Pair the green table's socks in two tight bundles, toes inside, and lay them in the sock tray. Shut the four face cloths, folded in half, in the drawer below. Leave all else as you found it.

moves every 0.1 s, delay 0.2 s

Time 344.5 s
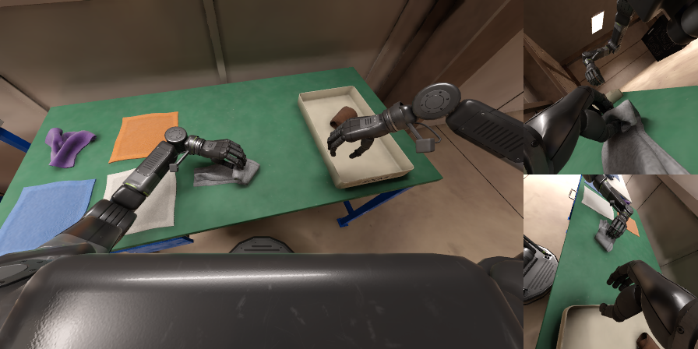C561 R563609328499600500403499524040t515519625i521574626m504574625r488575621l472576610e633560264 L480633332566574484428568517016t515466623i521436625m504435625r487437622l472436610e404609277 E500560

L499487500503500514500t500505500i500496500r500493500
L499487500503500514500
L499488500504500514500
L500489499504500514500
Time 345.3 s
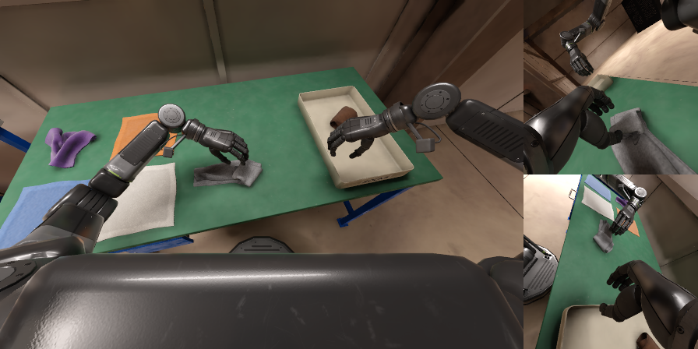C561 R563609328499600500403499524040t515519625i521574626m504574625r488575621l472576610e633560264 L478625333535593492409536521046t515484624i521422625m504423625r487422622l472420609e396599283 E500560

hold
L499499499
hold
hold
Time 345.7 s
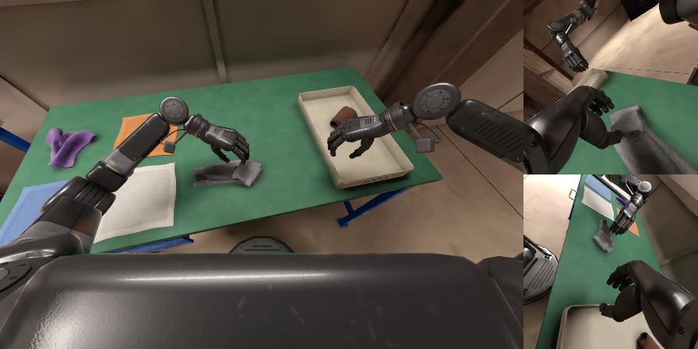C561 R563609328499600500403499524040t515519625i521574626m504574625r488575621l472576610e633560264 L478624333525597494406526522046t515484624i521422625m504423625r487422622l472420609e396596285 E500560

L505499500501502503500t500502500i500498500m500498500r500498500l500498500
L510499499502504506500
L517500499504507510500
L520501498505508513500
L522502498506509515500
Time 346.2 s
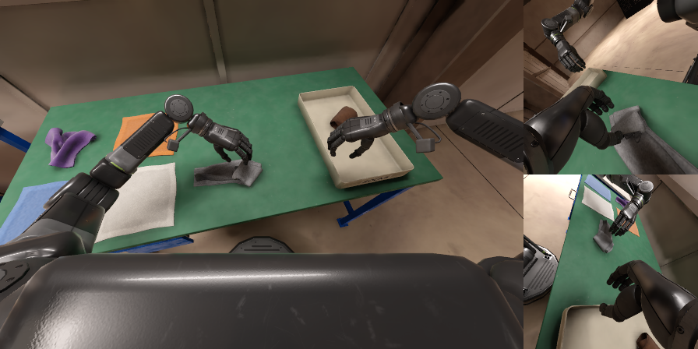C561 R563609328499600500403499524040t515519625i521574626m504574625r488575621l472576610e633560264 L480624333521598494406521525049t515485624i521421625m504421625r487421622l472418609e398596287 E500560

L521504497506509516500
L519506497506510516500
L518508496506509515500
L516512495506507513500
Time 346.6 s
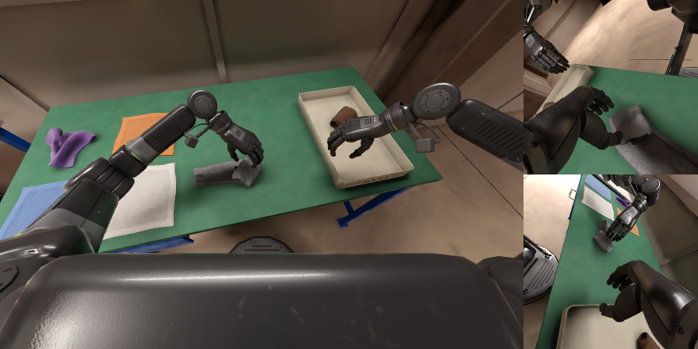C561 R563609328499600500403499524040t515519625i521574626m504574625r488575621l472576610e632560264 L487626332500600501407500537050t515485624i521421625m504421625r487421622l472418609e406593296 E500560

L514517493505505512500
L511524493504503509500
L507528495504501507500
L502526497
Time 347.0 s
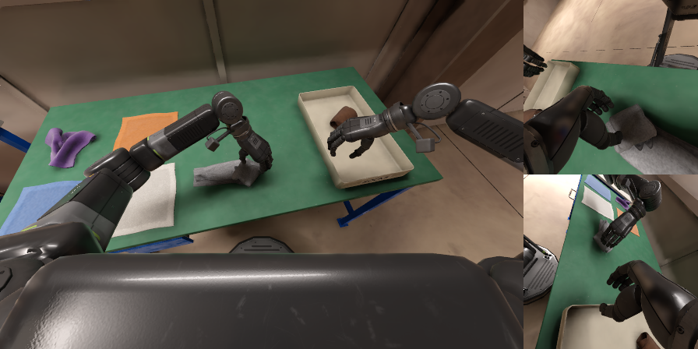C561 R563609328499600500403499524040t515519625i521574626m504574625r488575621l472576610e632560264 L493631330483598508413481545050t515485624i521421625m504421625r487421622l472418609e415592302 E500560

L499519499
L498510500500500500500
hold
hold
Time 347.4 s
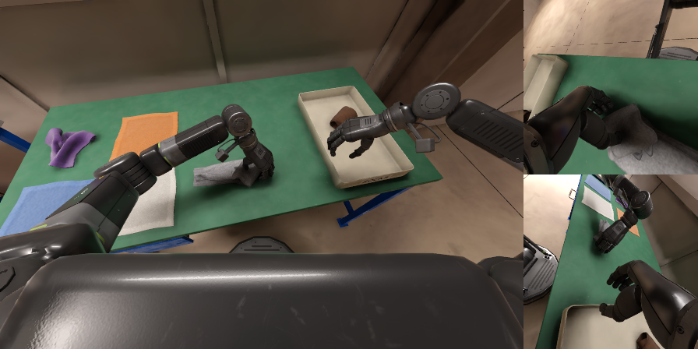C561 R562609328499600500403499524040t515519625i521574626m504574625r488575621l472576610e632560264 L494640330479597511414476545050t515485624i521421625m504421625r487421622l472418609e418594301 E500560

hold
L499499499
L499500499
hold
L499501499
L499501499
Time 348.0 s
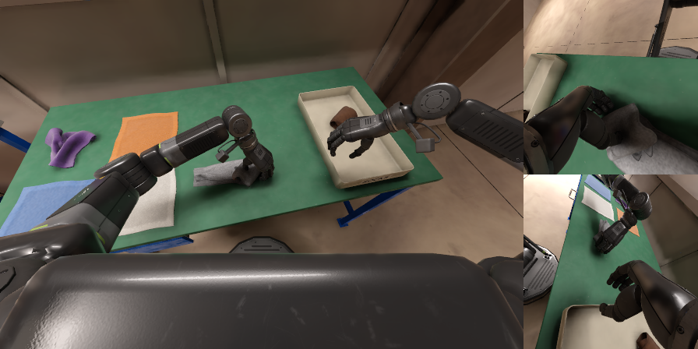C561 R563609328499600500403499524040t515519625i521574626m504574625r488575621l472576610e632560264 L494641330479597511414476545050t515485624i521421625m504421625r487421622l472418609e418595301 E500560

L498502499
L498501500
hold
L499500500
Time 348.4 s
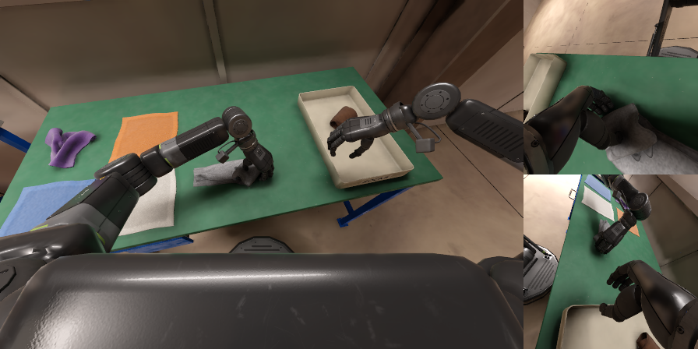C561 R563609328499600500403499524040t515519625i521574626m504574625r488575621l472576610e632560264 L493641330479597511414476545050t515486624i521421625m504421625r487421622l472418609e418595301 E500560

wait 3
L498501500t500497500i500501500m500501500r500504500l500505500
Lt500493500i500503500m500502500r500505500l500506500
L497500500501500501500t501487498i500507499m500503499r500505500
L497500500501500502500t502480496i500511499m500506499r500503500l500503500
L497500500501500502500t501482496i500510499m500506499r500504500l500503500
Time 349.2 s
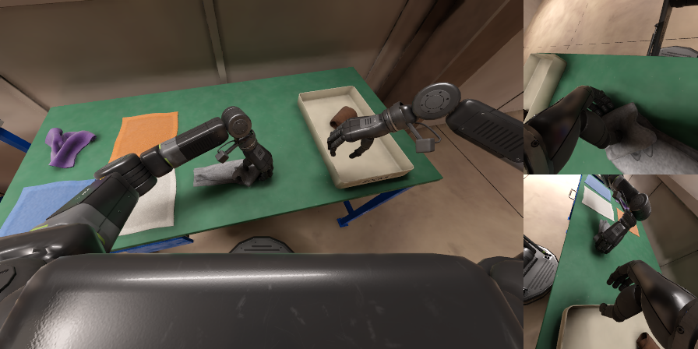C561 R563609328499600500403499524040t515519625i521574626m504574625r488575621l472576610e632560264 L493642330479597511414476545044t515481624i521422625m504422625r487425622l472423609e418595301 E500560

L497499501501500502500t501487497i500508499m500507499r500504500l500504500
L497499501502500502500t500494499i500506499m500506499r500506500l500506500
L497499501502500503500t500501501i500502500m500504500r500505500l500506500
L497501500502500503500t499504502m500502501r500505500
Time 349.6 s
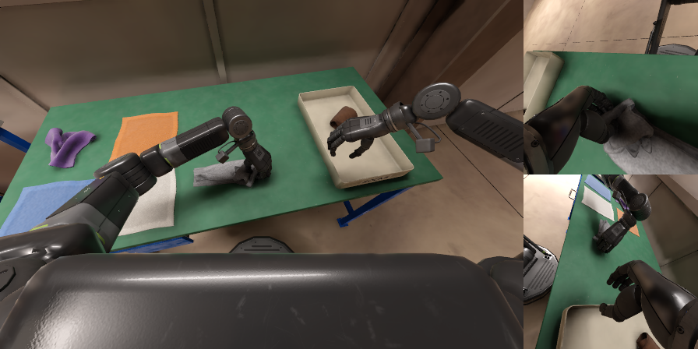C561 R563609328499600500403499524040t515519625i521574626m504574625r488575621l472576610e632560264 L492642331476596512415473544015t516462620i521434624m504430624r487429622l472427609e418595301 E500560

L498501500502500503500t499506502i500499501r500504500l501503500
L498501500502500504500l501503500
L497500500502500504500t500503501m500501500r500502500
L497500500502500505500t500498500i500502500m500502500
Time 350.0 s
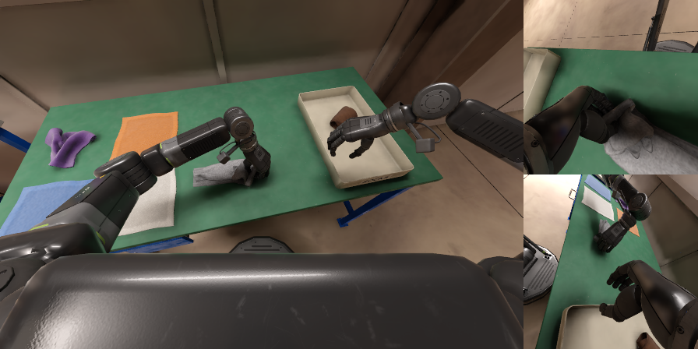C561 R563609328499600500403499524040t515519625i521574626m504574625r488575621l472576610e632560264 L491642331472595515416469544017t515466622i521435624m504433625r487436622l472433609e418594302 E500560

L497501500502500505500t500495500r500501500l500501500
L498500500503500505500t501489497i500505498m500503499r500501500
L497500500503500505500t501488496i500507498m500504499r500502500l500502500
L497500500503500505500t501487495i499508498m500505499r500503500l500502500
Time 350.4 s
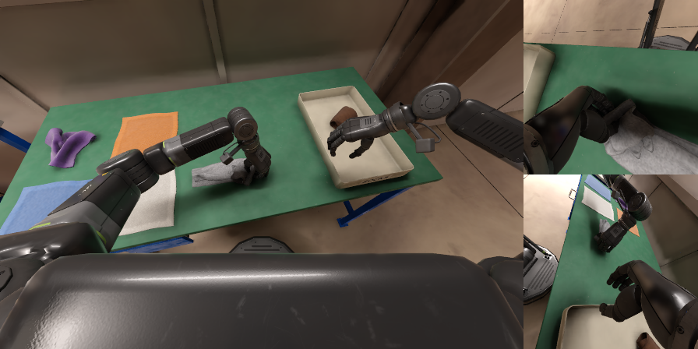C561 R563609328499600500403499524040t515519625i521574626m504574625r488575621l472576610e632560264 L491642332466593517418462543013t516464622i521437624m504435624r487437622l473435609e420593303 E500560

L498500501503500505500
L499500500502500505500t502481492i499511497m500506499l500502500
Lt503478489i500513495m500506498r500502500
L498500499501500501500t503477489i500514495m500507498l500502500
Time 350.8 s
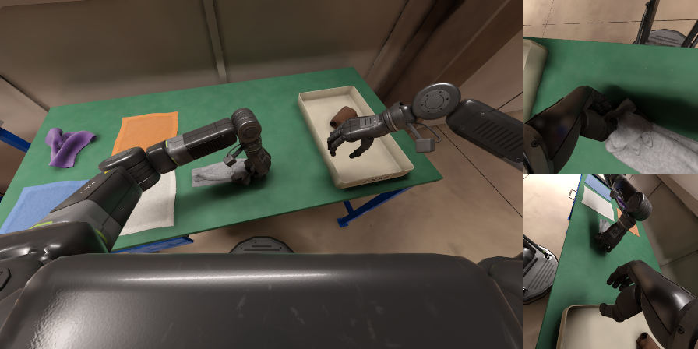C561 R562609328499600500403499524040t515519625i521574626m504574625r488575621l472576610e632560264 L490643332460589521421455541004t516459621i520440624m504439624r487440622l473437609e421592304 E500560

Lt503476488i500515495r500503500l500502500
Lm501507498l500502500
Lt503475487i499516494m501508497r500502500l500502500
Li498517494r500502500l500502500
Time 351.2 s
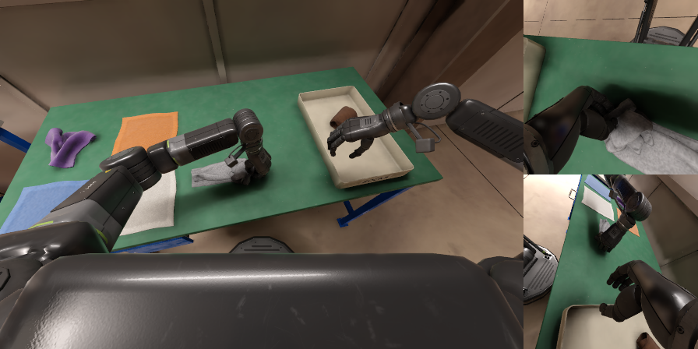C561 R562609328499600500403499524040t515519625i521574626m504574625r488575621l472576610e632560264 L489643332458588522421453540003t516458622i521440624m504440624r487442622l473440609e422592304 E500560

L498501500
Lt503474487l500501500
L499501500m500508497r500501499l500501500
L499500500i500517493
Lt503473486r500501500l500501500
Lm500508497r500501500
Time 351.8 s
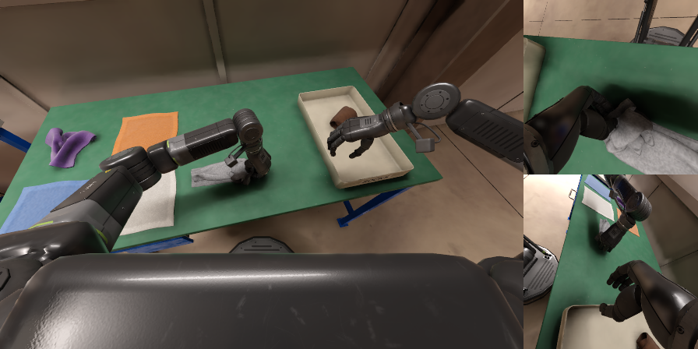C561 R562609329499600500403499524040t515519625i521574626m504574625r488575621l472576610e632560264 L489643332458588521422453541002t516459622i520441625m504442624r487444621l472443609e422592304 E500560

hold
Lr500501500
Li500518493l500501500
hold
L499499500i501518493
L498497500499499498500t504472486m501508497r500501500
L498494500498497496500
L496490501497495493500
L496487500496494491500t503472485m500509496r500502499l500501500
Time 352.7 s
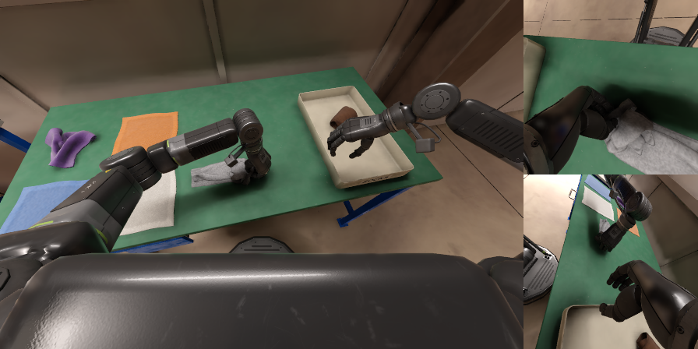C561 R562609328499600500403499524040t515519625i521574626m504574625r488575621l472576610e632560264 L489642332459589521421454540002t516459622i521441625m504442625r487445622l472444609e421592304 E500560

L494486500496494490500i498519492
L494487500496493489500
L494489501497493489500
L494491501497493489500
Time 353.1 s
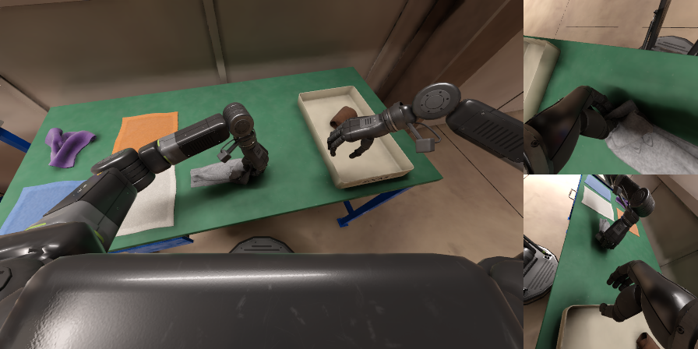C561 R562609328499600500403499524040t515519625i521574626m504574625r488575621l472576610e632560264 L488638332467593514414464537002t517458622i522441625m504442625r487446622l472445609e417592302 E500560

L493492500497494489500
L492492500497493489500
L491493500497493490500
L491493500497493489500
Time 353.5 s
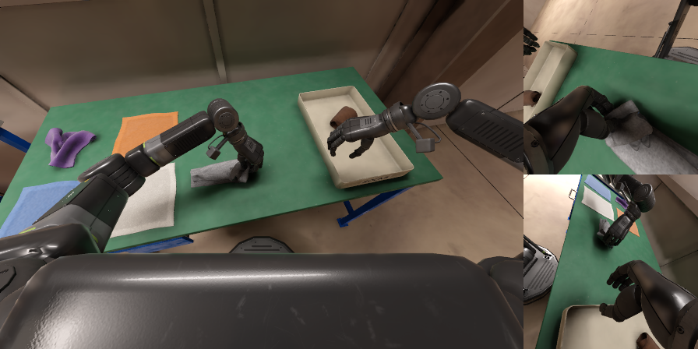C561 R563609328499600500403499524040t515519625i521574626m504574625r488575621l472576610e632560264 L487635332480598508407479530002t516458622i521440625m504442625r487447622l472445609e411593299 E500560

L491494500497493489500
L491495500497493489500
L491497500498493489500
L491498500498494489500
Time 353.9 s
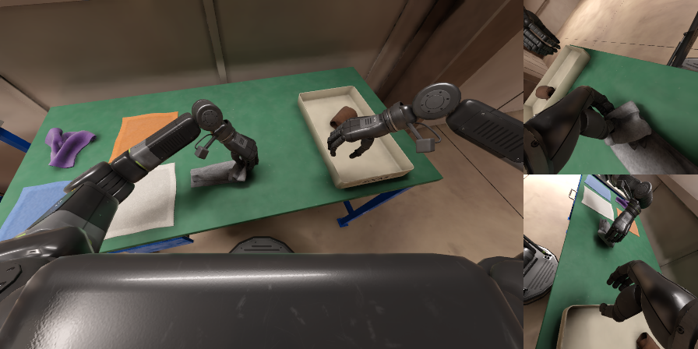C561 R563609328499600500403499524040t515519625i521574626m504574625r488575621l472576610e632560264 L485633332494600502403493522002t516458622i521440625m504442625r487447622l472445609e405595294 E500560

L490499499499494489500
L490498499499493489500
L489499499499493489500i499520492
L490499500500493489500
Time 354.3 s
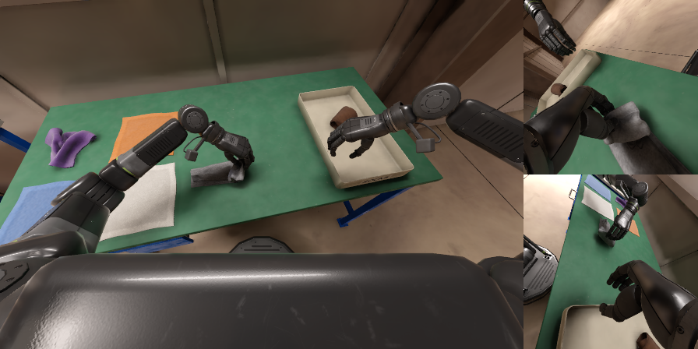C561 R563609328499600500403499524040t515519625i521574626m504574625r488575621l472576610e633560264 L482632333508600500401508514002t516458622i521440625m504442625r487447622l472445609e399597287 E500560

L490499500500493489500
L489499500500493489500m501510496
L489499499499493488500
L488500499500493488500
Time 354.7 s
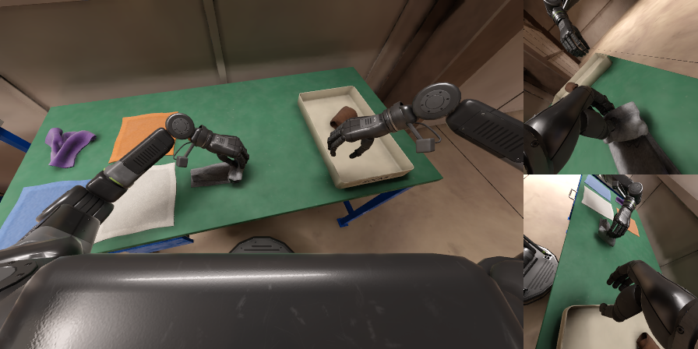C561 R563609328499600500403499524040t515519625i521574626m504574625r488575621l472576610e633560264 L479632333522598500403522504001t516458622i522440626m504442625r487447622l472445609e394599280 E500560

L489500499500493489500t504472486
L489501499500494489500
L489501499501494489500i498521491
L488503500501493489500i498522491l500501500
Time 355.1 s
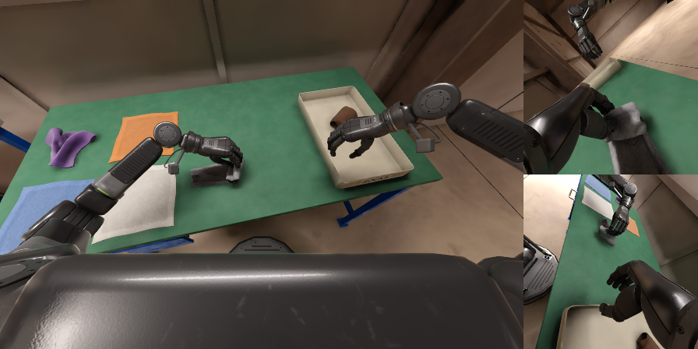C561 R563609328499600500403499524040t515519625i521574626m504574625r488575621l472576610e633560264 L475631333536593503407537495001t516457622i522440626m504442626r487447622l472445609e390601272 E500560

L488504499502493489500m500511495r501502500
L488505499502493489500
L488506499502493489500
L488507499502493489500
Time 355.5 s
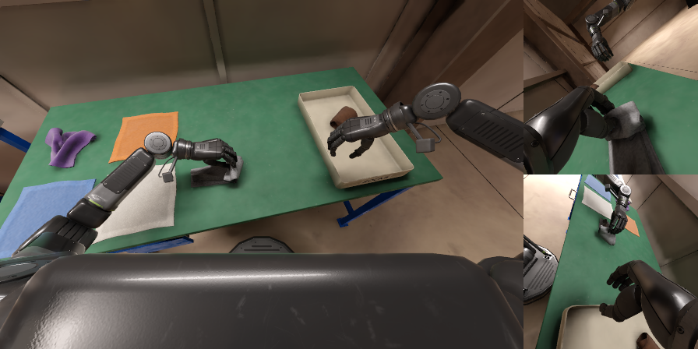C561 R563609328499600500403499524040t515519625i521574626m504574625r488575621l472576610e633560264 L472632333549587507414550488001t516457622i523439626m504441626r487447622l472446609e388603263 E500560

L488510499502493489500
L488512499502494489500
L489512499502495491500
L492510499502496493500
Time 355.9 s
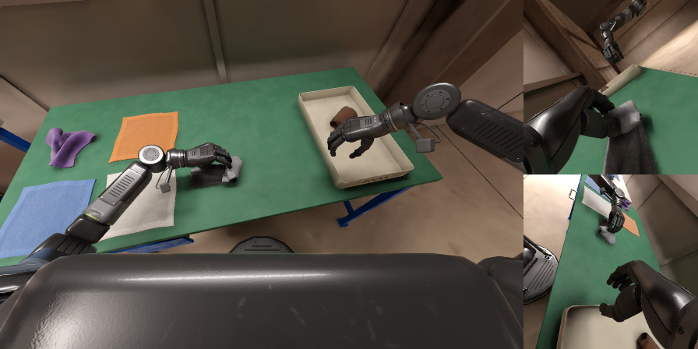C561 R563609329499600500403499524040t515519625i521574626m504574625r488575621l472576610e633560264 L468635333560579515424562482001t516457622i523439626m504441626r488447622l472446609e389607255 E500560

L495506500
L498504500
hold
L500500500
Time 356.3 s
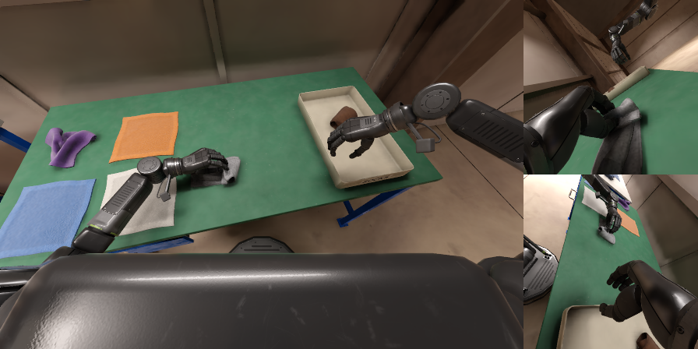C561 R563609329499600500403499524040t515519625i521574626m504574625r488575621l472576610e633560264 L465638333567572520431570480001t516457622i523439626m504441626r488447622l472446609e392611249 E500560

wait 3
L500500501
L501500501
hold
hold
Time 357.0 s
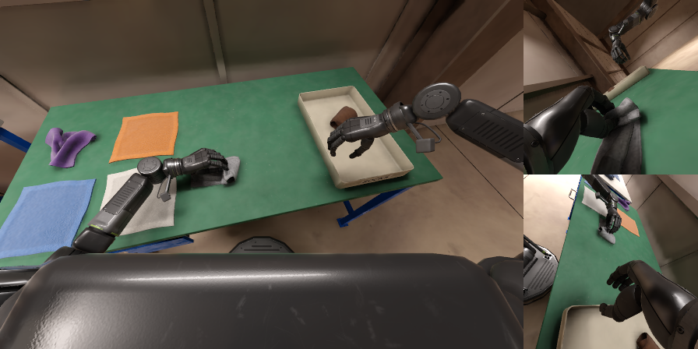C561 R563609329499600500403499524040t515519625i521574626m504574625r488575621l472576610e633560264 L465639333567572520431569480001t516457622i523439626m504441626r488447622l472446609e392611249 E500560

hold
L500499500
L500498500t502480491i497518494m500509496r500499500l500498500
L501498501t500498499i498507497m500502498r500494500l499493501
L501498501t499507502i499503499m500500499r500494499l499493500
L501498501t500513502i500497499m501495499r500492499l500492500
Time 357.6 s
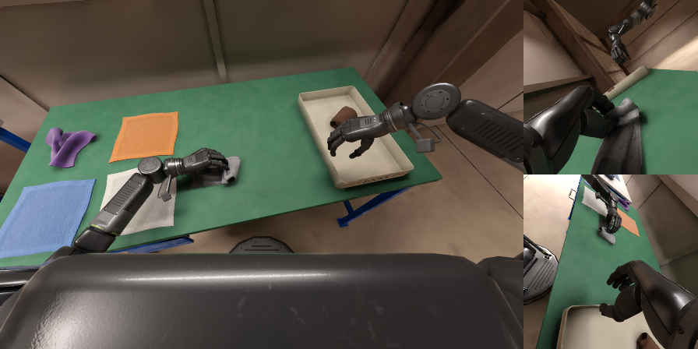C561 R563609329499600500403499524040t515519625i521574626m504574625r488575621l472576610e633560264 L465639333567572520431569480002t516457622i522439626m504441626r488447622l472446609e392611250 E500560

L501498501t500513501i500495499m501494499r500493500l500493500
Lt500510500m500495500l501495500
Lt500502500i500498500m500499500r500498500
Li500500501
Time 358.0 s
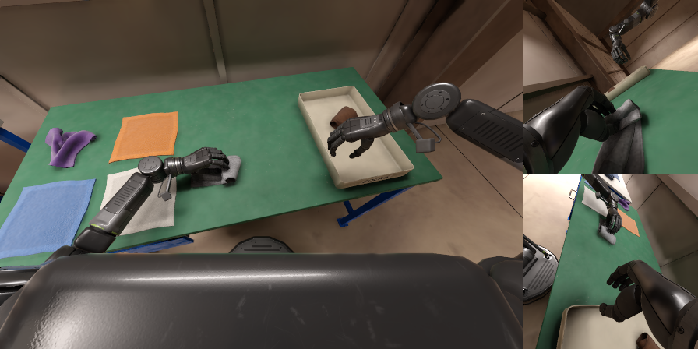C561 R563609329499600500403499524040t515519625i521574626m504574625r488575621l472576610e633560264 L466638333567572520431569480017t515469624i521437625m504437625r488437621l472436609e392611250 E500560

Lt500495499m500499500r500504500l500503500
Lt501491498i500503499m500501500l500504500
Lt501490498i500504499m500502500r500504500
hold
